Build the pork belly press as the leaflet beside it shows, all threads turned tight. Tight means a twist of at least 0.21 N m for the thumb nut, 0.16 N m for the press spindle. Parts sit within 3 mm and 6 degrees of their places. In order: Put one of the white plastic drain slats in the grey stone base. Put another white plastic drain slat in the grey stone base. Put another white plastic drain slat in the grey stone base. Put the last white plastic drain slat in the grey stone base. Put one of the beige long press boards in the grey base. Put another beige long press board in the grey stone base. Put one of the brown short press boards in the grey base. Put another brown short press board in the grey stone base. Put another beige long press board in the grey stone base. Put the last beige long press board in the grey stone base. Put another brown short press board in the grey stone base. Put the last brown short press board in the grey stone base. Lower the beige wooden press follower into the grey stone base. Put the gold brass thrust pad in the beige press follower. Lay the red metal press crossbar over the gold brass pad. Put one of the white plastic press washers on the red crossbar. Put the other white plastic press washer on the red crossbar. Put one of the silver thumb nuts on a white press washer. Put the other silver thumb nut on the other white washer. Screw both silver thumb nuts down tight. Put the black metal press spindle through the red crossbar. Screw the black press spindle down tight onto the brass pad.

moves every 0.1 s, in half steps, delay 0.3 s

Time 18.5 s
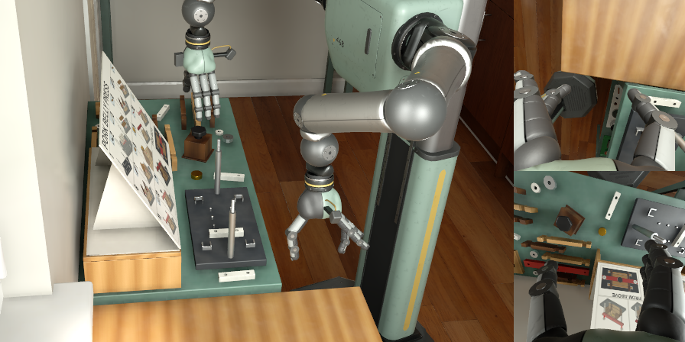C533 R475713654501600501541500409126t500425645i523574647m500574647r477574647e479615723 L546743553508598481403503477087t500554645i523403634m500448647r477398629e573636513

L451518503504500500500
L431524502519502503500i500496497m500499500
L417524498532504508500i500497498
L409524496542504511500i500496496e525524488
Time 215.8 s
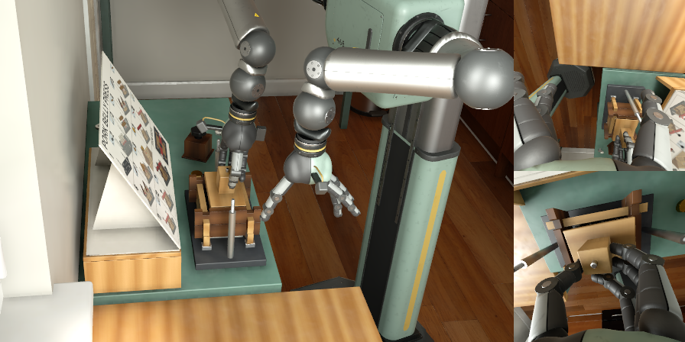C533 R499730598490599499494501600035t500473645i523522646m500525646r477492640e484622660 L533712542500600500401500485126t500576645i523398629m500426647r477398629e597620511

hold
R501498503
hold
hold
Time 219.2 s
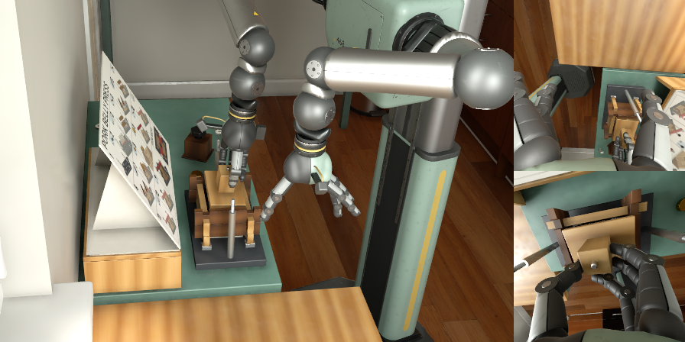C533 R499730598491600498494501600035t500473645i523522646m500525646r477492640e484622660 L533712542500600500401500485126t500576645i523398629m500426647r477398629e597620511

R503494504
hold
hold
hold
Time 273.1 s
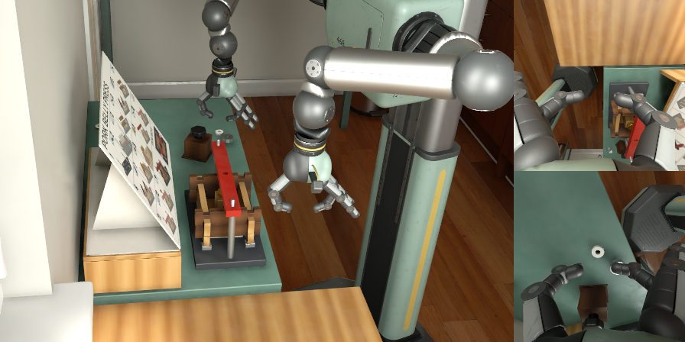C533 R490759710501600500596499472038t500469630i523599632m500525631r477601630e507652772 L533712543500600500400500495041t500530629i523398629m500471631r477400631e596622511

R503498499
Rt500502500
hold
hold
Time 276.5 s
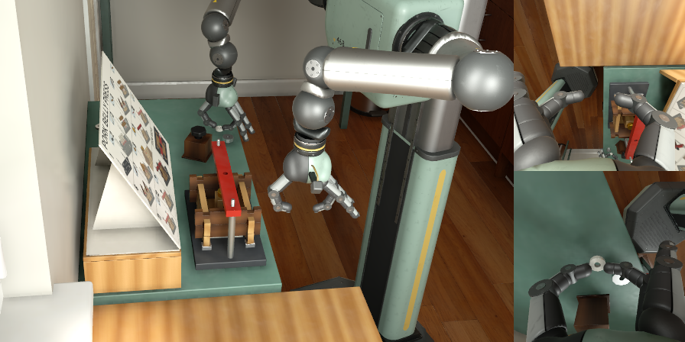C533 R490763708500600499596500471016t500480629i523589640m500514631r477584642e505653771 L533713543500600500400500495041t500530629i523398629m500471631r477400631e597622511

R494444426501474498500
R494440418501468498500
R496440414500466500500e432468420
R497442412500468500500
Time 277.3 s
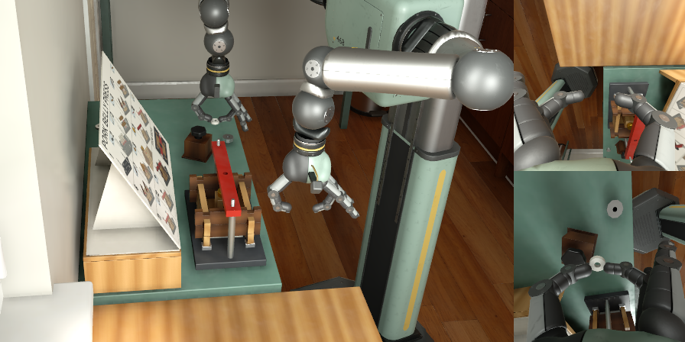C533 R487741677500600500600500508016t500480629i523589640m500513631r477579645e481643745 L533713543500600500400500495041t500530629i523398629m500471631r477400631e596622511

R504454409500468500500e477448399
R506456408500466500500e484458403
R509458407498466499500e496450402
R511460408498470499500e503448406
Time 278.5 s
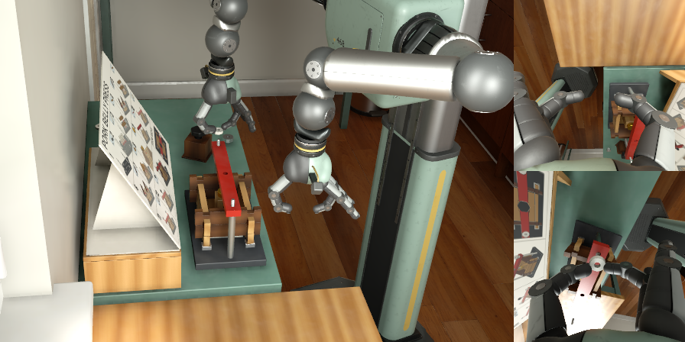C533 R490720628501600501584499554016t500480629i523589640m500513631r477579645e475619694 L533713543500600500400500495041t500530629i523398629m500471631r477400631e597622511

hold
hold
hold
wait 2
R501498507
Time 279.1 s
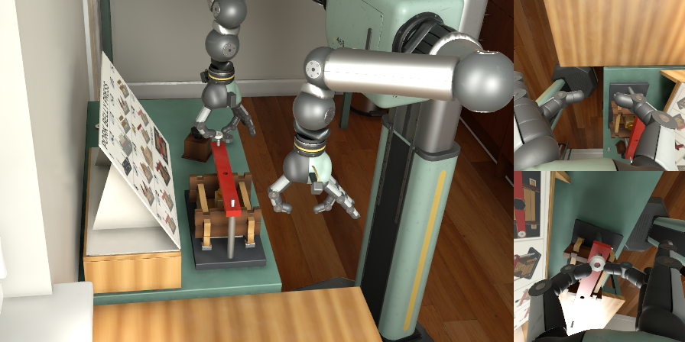C533 R490722628501600500584499554016t500480629i523589640m500513631r477579645e474620694 L533713543500600500400500495041t500530629i523398629m500471631r477400631e597622511

hold
hold
R501500503
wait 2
R504502502
R506508501
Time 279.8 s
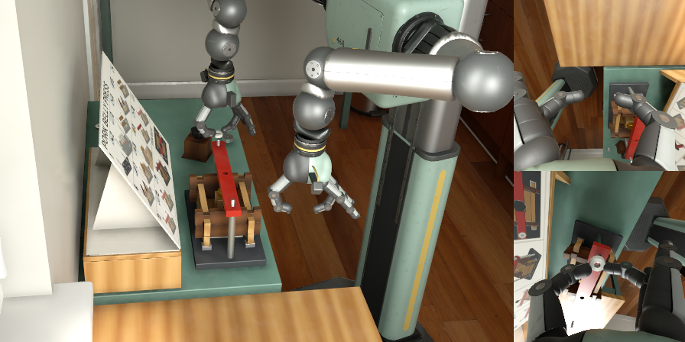C533 R490722628501600500584499554016t500480629i523589640m500513631r477579645e474620694 L533713543500600500400500495041t500530629i523398629m500471631r477400631e597622511

R506508501
R504506500
R502506501
R502506501
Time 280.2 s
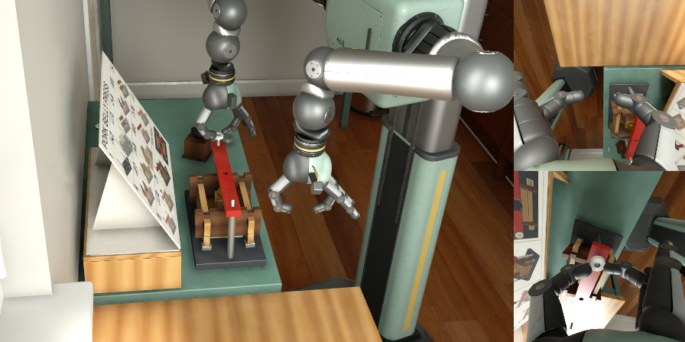C533 R491723628501600500584499554016t500480629i523589640m500513631r477579645e474621693 L533713543500600500400500495041t500530629i523398629m500471631r477400631e597622511

R501506503
R501508503
R501508503
R501508503
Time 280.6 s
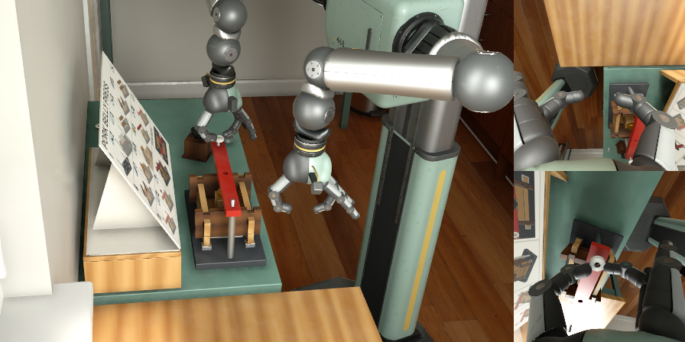C533 R491725628501600501584499554016t500480629i523589640m500513631r477579645e474622693 L533713543500600500400500495041t500530629i523398629m500471631r477400631e597622511

R501508503
R503508504
R503508504
R501508503
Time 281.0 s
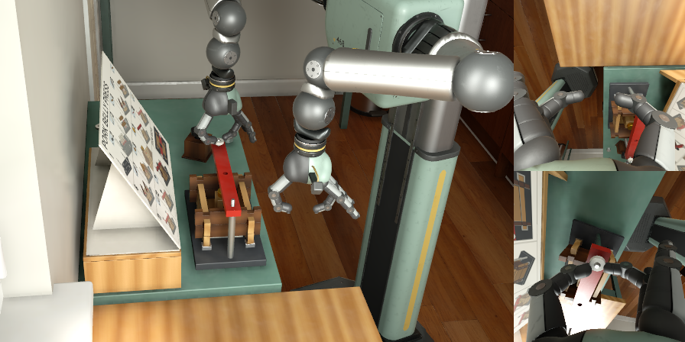C533 R491727628501600500584499554016t500480629i523589640m500513631r477579645e473623692 L533713543500600500400500495041t500530629i523398629m500471631r477400631e597622511

R501506503
R501498503
hold
hold
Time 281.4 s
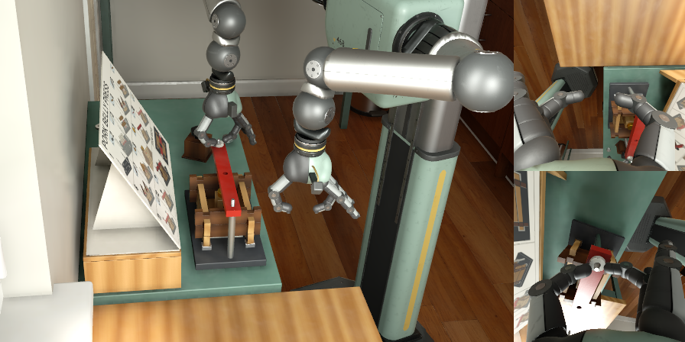C533 R491728628501600500584499554016t500480629i523589640m500514631r477579645e473624692 L534713543500600500400500495041t500530629i523398629m500471631r477400631e597622511

hold
hold
Rt500505498m500490495r500499500
R501500503
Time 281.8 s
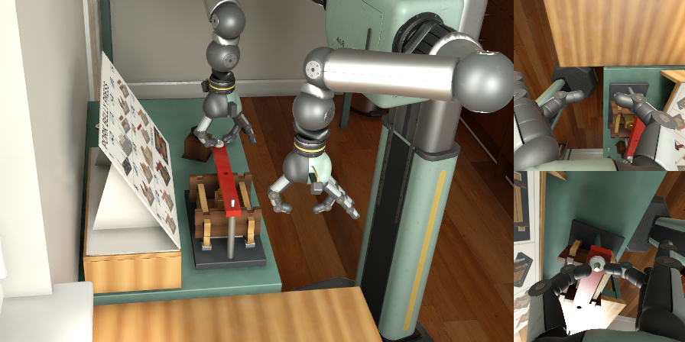C533 R491728628501600500584499554016t500480629i523589640m500513631r477579645e473624692 L533713543500600500400500495041t500530629i523398629m500471631r477400631e597622511

R503504504499502502500
hold
R503504504
hold
hold
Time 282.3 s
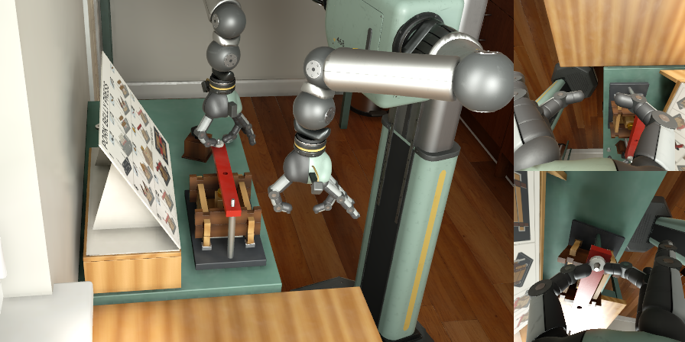C533 R491728628500600500585500553016t500480629i523589640m500513631r477578645e473624692 L533713543500600500400500495041t500530629i523398629m500471631r477400631e597622511

R501498503
hold
R501500503
hold
R501498503
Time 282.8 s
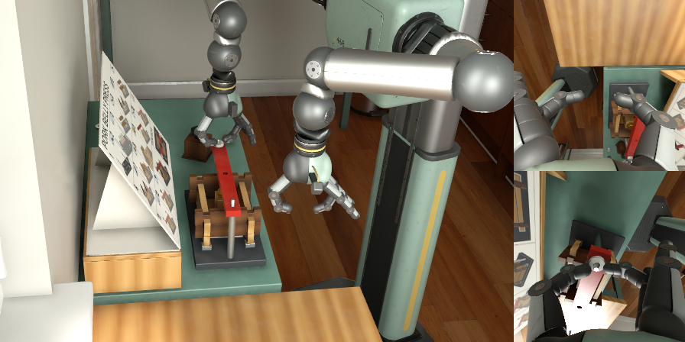C533 R491728628500600500585500553016t500480630i523589640m500513631r477578645e473624692 L533713543500600500400500495041t500530629i523398629m500471631r477400631e597622511

hold
hold
hold
Rt500505498m500493496
Rt500502499m500498499
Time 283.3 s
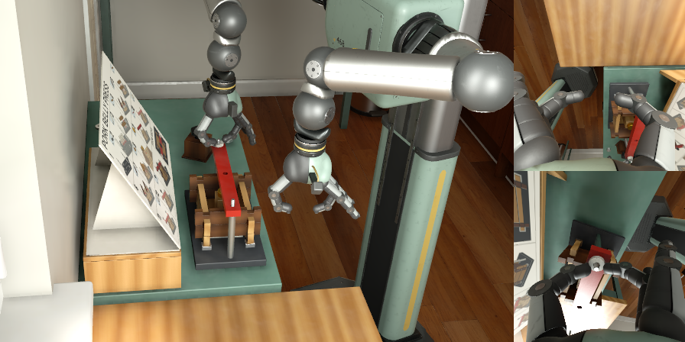C533 R491728628500600500585500553016t500479630i523589640m500513630r477578645e473624692 L533713543500600500400500495041t500530629i523398629m500471631r477400631e597622511

Rt500499500m500501500
hold
Rt500498500m500501500
Rt500497500i500504497m500505500r500508496
Rt500495499i500509493m500508500r500514492
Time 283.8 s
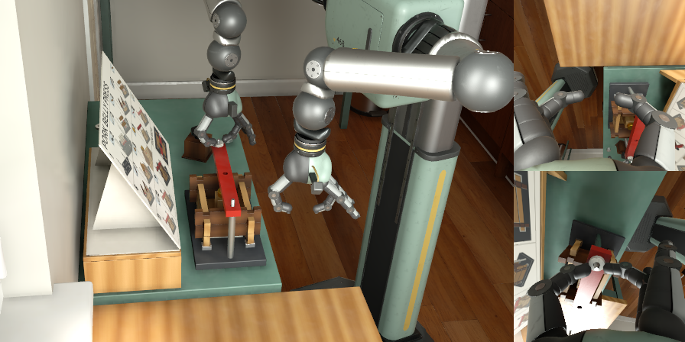C533 R491728628500600500585500553016t500479630i523589640m500513631r477578645e473624692 L533713543500600500400500495041t500530629i523398629m500471631r477400631e597622511

Rt500492500m500511500r500514492
Rt500495500i500506495r500513491
Rt500498500r500511492
Ri500504497r500509493
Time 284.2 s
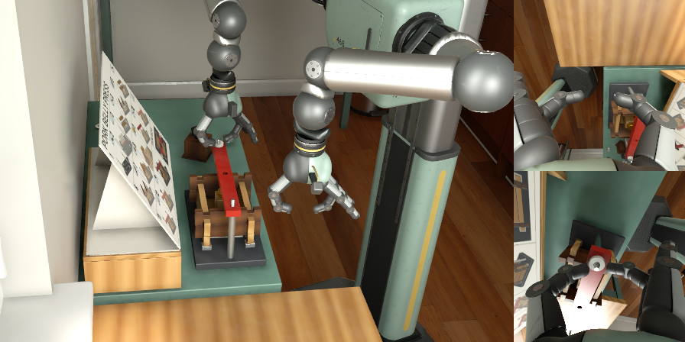C533 R491728628500600500585500553028t500475629i523593637m500520631r477589639e473624692 L533713543500600500400500495041t500530629i523398629m500471631r477400631e597622511

Ri500505496
Ri500504497r500503497
Ri500504497
Ri500504497
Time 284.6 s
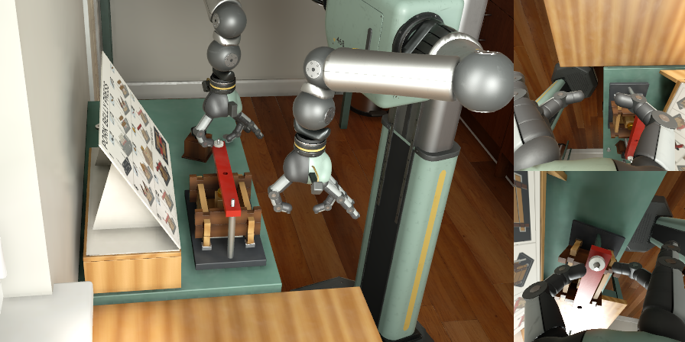C533 R491728628500600500585500553035t500473629i523595636m500525631r477601631e473624692 L533713543500600500400500495041t500530629i523398629m500471631r477400631e597622511

Ri500504496r500501499
Ri500504496r500501500
R501498503i500504496
R503488504
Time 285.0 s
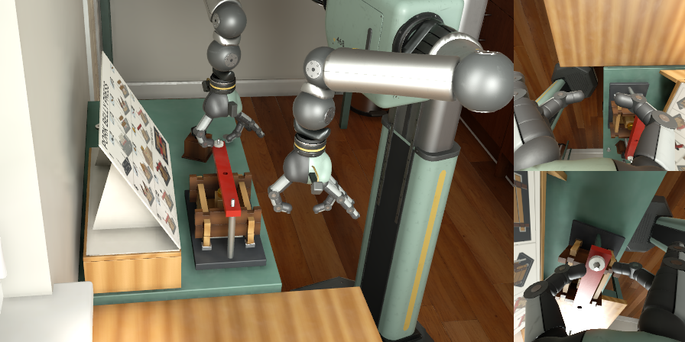C533 R491728628500600500585500553035t500473629i523599633m500525631r477602629e473624692 L533713543500600500400500495041t500530629i523398629m500471631r477400631e597622511

R501476507
R496480520498502499500
R488494539498504499500
R476504562499514502500
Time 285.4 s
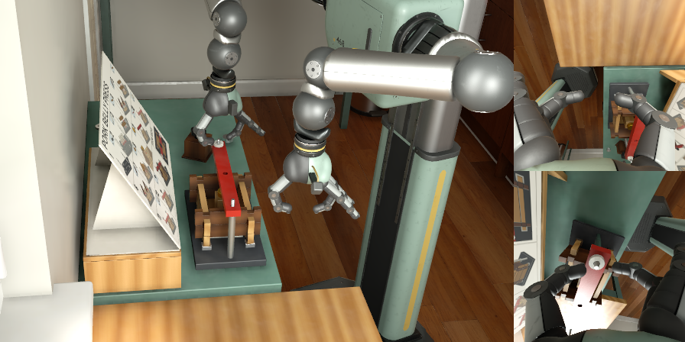C533 R491725628500600500585500553035t500473629i523602629m500525631r477603629e473623693 L533713543500600500400500495041t500530629i523398629m500471631r477400631e597622511

R468510580498524504500
R460516592496532503500e505514596
R454518598496538503500
R450520598495540504500
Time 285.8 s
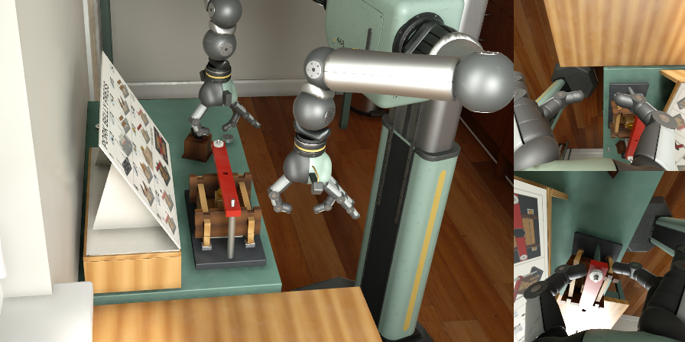C533 R486726640499600499590502544035t500473629i523603629m500525631r477603629e473624707 L533713543500600500400500495041t500530629i523398629m500471631r477400631e597622511

R447522594495538504500
R442524591496538503500
R436526590495540502500e534528584
R430526583494538503500
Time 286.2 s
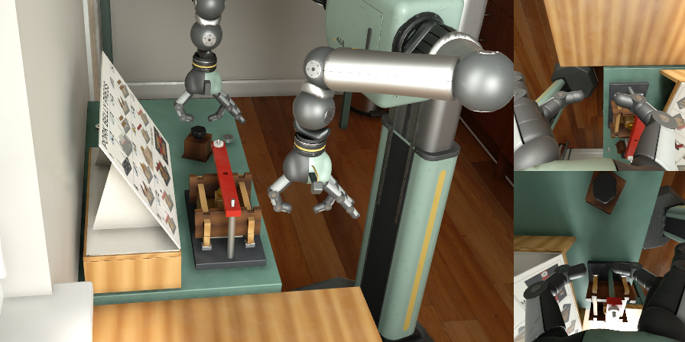C533 R475730661496600496598505517035t500473629i523603629m500525631r477603629e477629731 L533713543500600500400500495041t500530629i523398629m500471631r477400631e597622511

R426526578494538503500
R426530574495538502500
R420530568494540503500e521536536
R419532563494538503500e515534526
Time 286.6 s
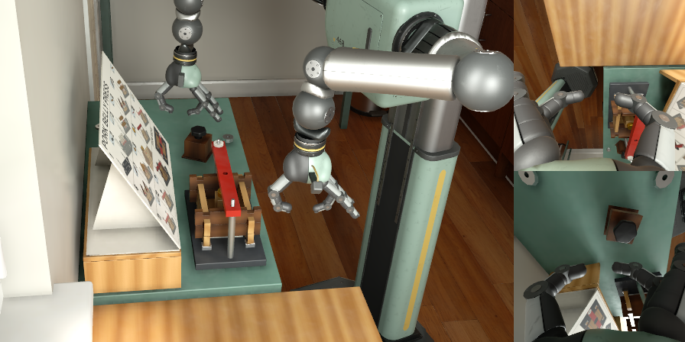C533 R460736679493600493599506487035t500473629i523603629m500525631r477603629e485636749 L533713543500600500400500495041t500530629i523398629m500471631r477400631e597622511

R416532559494538503500e507524513
R413532553492540502500e496516495
R411534547492540502500
R408534544493538501500
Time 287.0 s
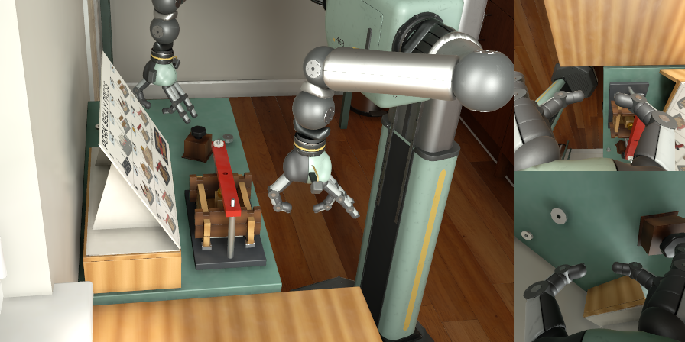C533 R441744693490599491591506458035t500473629i523603629m500525631r477603629e488643755 L533712543500600500400500495041t500530629i523398629m500471631r477400631e597622511

R408534541491536500500
R411534539490536502500
R417532537492534502500
R433526528495522502500
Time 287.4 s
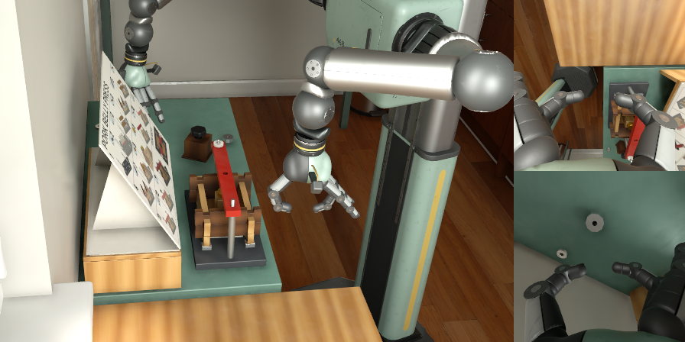C533 R421752703487598488575502433035t500473629i523603629m500525631r477603629e485647750 L533713543500600500400500495041t500530629i523398629m500471631r477400631e597622511

R450520521497510501500
R474520511499504502500
R491520504
R502512501
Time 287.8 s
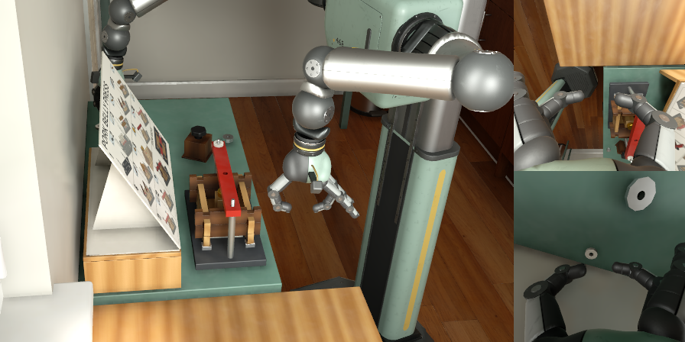C533 R405759710485598486562499421035t500473629i523603629m500525631r477603629e479652742 L533713543500600500400500495041t500530629i523398629m500471631r477400631e597622511

R503502499
hold
hold
hold
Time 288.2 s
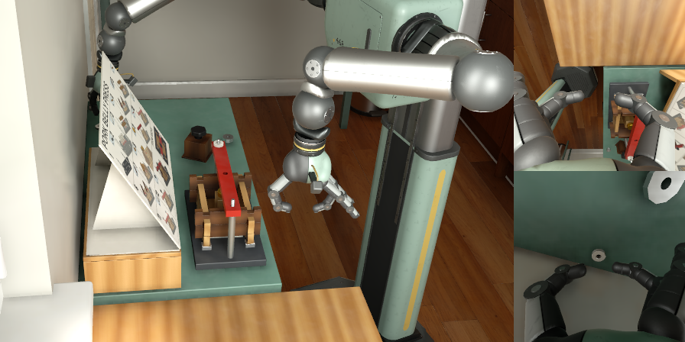C533 R404762710484598486561499421035t500473629i523603629m500525631r477603629e479654740 L533712543500600500400500495041t500530629i523398629m500471631r477400631e597622511

hold
R504496497
hold
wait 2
R499512497502500501500
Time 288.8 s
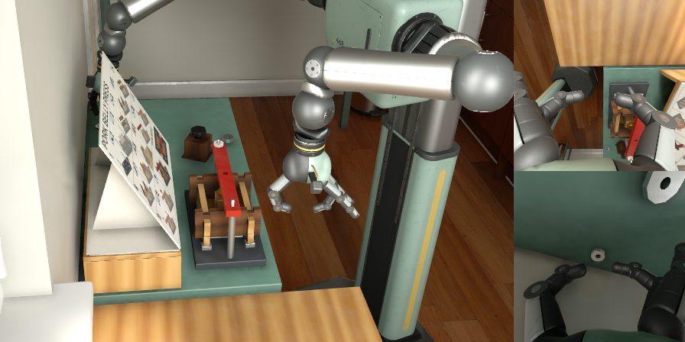C533 R404762710484598487561499421035t500473629i523603629m500525631r477603629e479654740 L533713543500600500400500495041t500530629i523398629m500471631r477400631e597622511

R497526494t500502500m500498500
R499528497502500501500t500505500m500495500
R500522500
R503512499t500504500m500495500
Rt500503500m500495500
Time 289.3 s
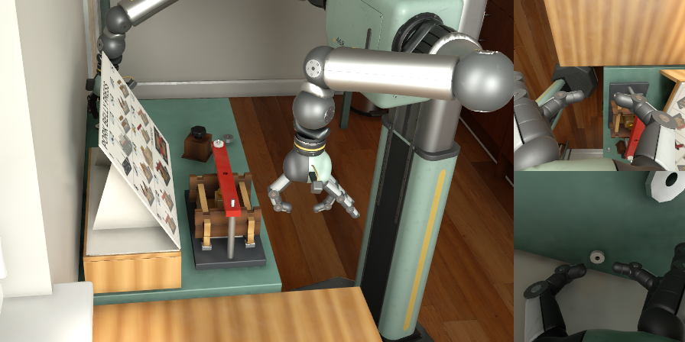C533 R403766709484598487561500421033t500473629i523603629m500524631r477603629e478657738 L533713543500600500400500495041t500530629i523398629m500471631r477400631e597622511

Rt500503500m500495500
Rt500503500m500495500
R502498501t500504499m500495500
Rt500504499m500495500
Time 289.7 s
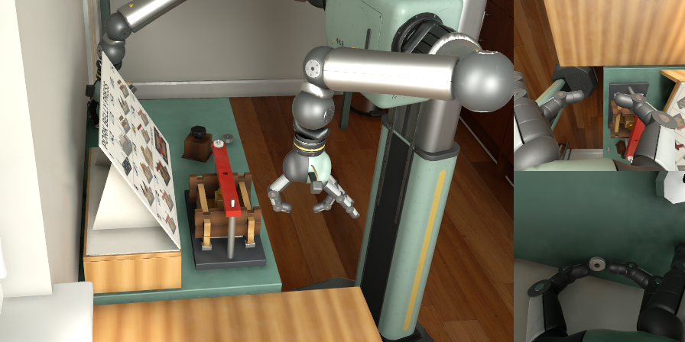C533 R403768709483598488561500421023t500478629i523603629m500518631r477603629e478658737 L533713543500600500400500495041t500530629i523398629m500471631r477400631e597622511

Rt500500499m500499499
Rt500501498i500498502m500496497r500499501
Rt500503498i500496504m500493496r500496503
Rt500505497i500494505m500492495r500493506
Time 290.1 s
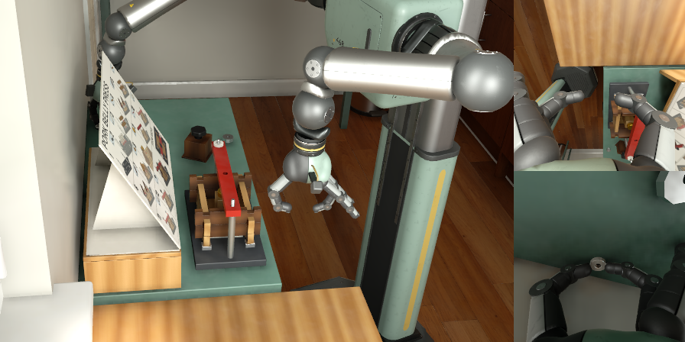C533 R403768709483598488561500421017t500480630i523603629m500515631r477603629e478658737 L533713543500600500400500495041t500530629i523398629m500471631r477400631e597622511

Ri500494505m500492496r500494505
Rt500506497i500494505m500491496r500494505
R502496501i500494505r500494505
R502490501i500494505r500493505
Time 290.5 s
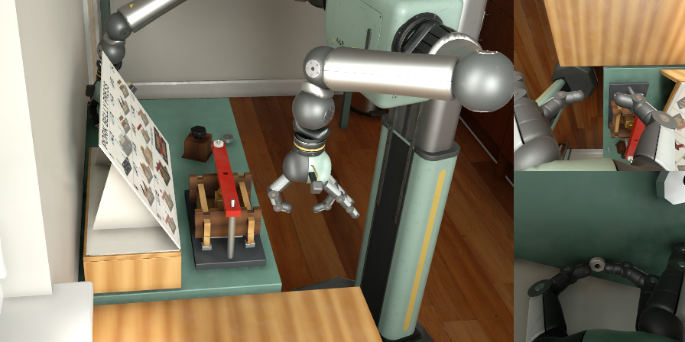C533 R403768709483598488561500421017t500479629i523599632m500514630r477598633e478658737 L533713543500600500400500495041t500530629i523398629m500471631r477400631e597622511

R502484501i500494505
R502480501i500493505
R503476499r500497502
R503464499e499478502
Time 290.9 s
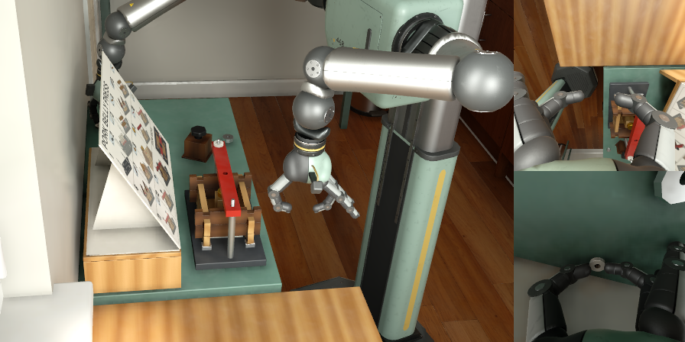C533 R403767709484598488561500421017t500479629i523595636m500514631r477591639e478657738 L533713543500600500400500495041t500530629i523398629m500471631r477400631e597622511

R503446499i500497502
R505424498
R513408493
R527402483
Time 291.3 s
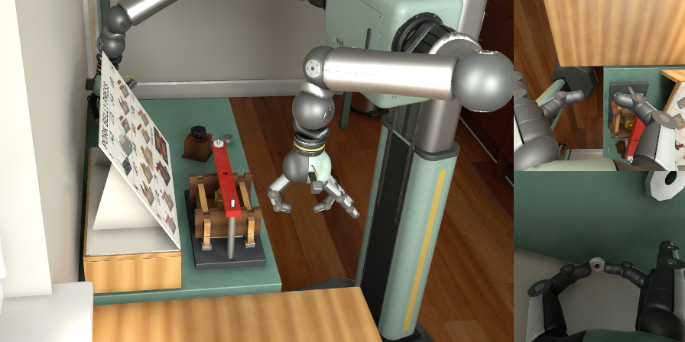C533 R403760709483598488561500421017t500479629i523589640m500514631r477588641e479652740 L533712543500600500400500495041t500530629i523398629m500471631r477400631e597622511

R543404471
R561422458501498498500
R575440445501496498500e519472524
R584462441501488498500e514480517
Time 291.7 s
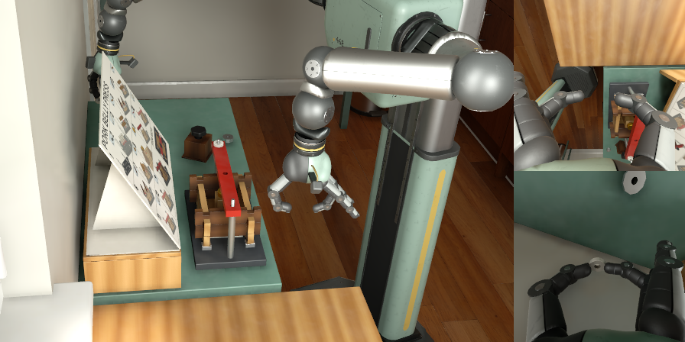C533 R407741707483598488561501421017t500479629i523587641m500514631r477587641e483643748 L533713543500600500400500495041t500530629i523398629m500471631r477400631e597622511

R588474438502480496500e509488512
R590482437504476497500e504490505
R591484436504474497500
R587482435502472496500
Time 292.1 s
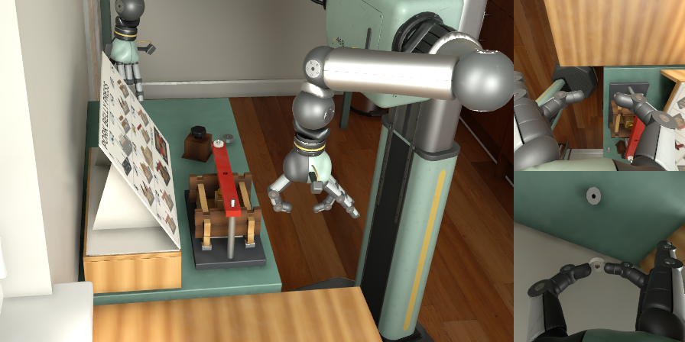C533 R423730695484598487566501425017t500479629i523587641m500514631r477587641e487639753 L533712543500600500400500495041t500530629i523398629m500471631r477400631e597622511

R587482431502470496500
R586484428501472498500
R584484425501472498500e478478461
R577486424502472496500
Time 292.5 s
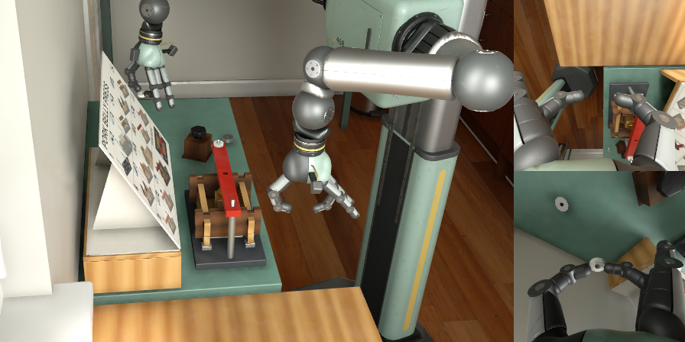C533 R442726681488598487580502440017t500479629i523587641m500514631r477587641e486637751 L533713543500600500400500495041t500530629i523398629m500471631r477400631e597622511

R575486420502470496500
R571486414499470497500
R566486411499472497500
R562488411499472497500e471478414
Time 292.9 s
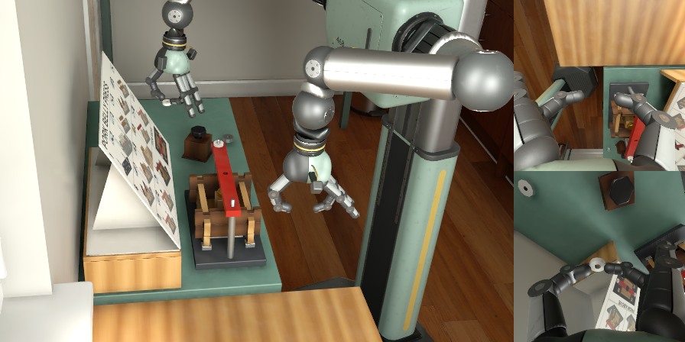C533 R460723664492599486591501459017t500479629i523587641m500514631r477587641e481632741 L533713543500600500400500495041t500530629i523398629m500471631r477400631e597622511

R559490407498472499500e475478407
R554490404498472499500e479484400
R550492402498472499500e483490400
R545492399498470499500e489494399
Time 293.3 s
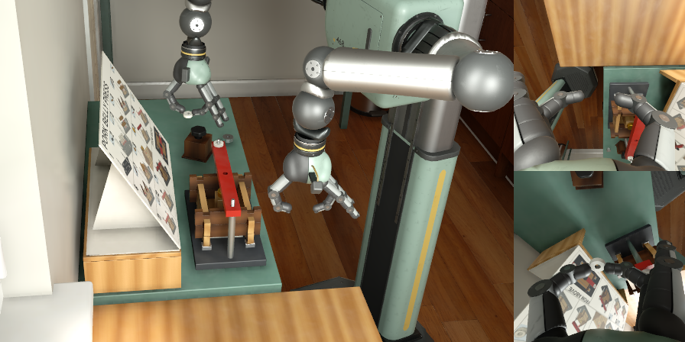C533 R474720644497599485598500479017t500479629i523587641m500514631r477587641e475628723 L533713543500600500400500495041t500530629i523398629m500471631r477400631e597622511

R540494401498472499500e496496398
R537494397496472498500e503496397
R533494397496472498500
R528494397496472500500
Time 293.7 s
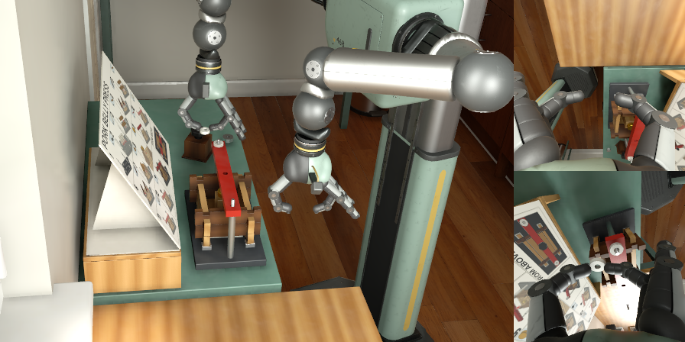C533 R485719622501599484600499501017t500479629i523587641m500514631r477587641e472626700 L533713543500600500400500495041t500530629i523398629m500471631r477400631e597622511

R528496397496472500500
R528496397496472500500
R528496397496472500500
R528496401496476500500e541498406
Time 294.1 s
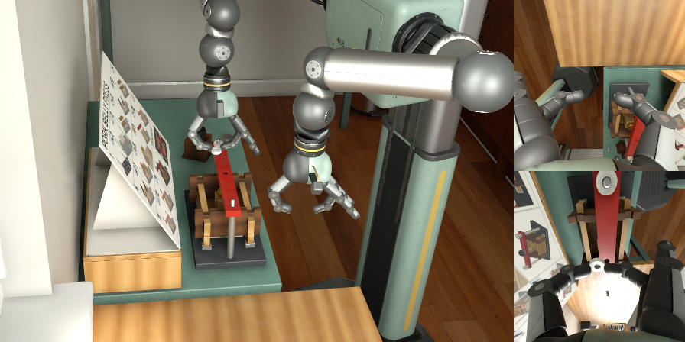C533 R491718598506598483597498523017t500479629i523587641m500514631r477587641e475626678 L533713543500600500400500495041t500530629i523398629m500471631r477400631e597622511

R525496411497482501500
R519500431497488501500
R516508454
R508516477
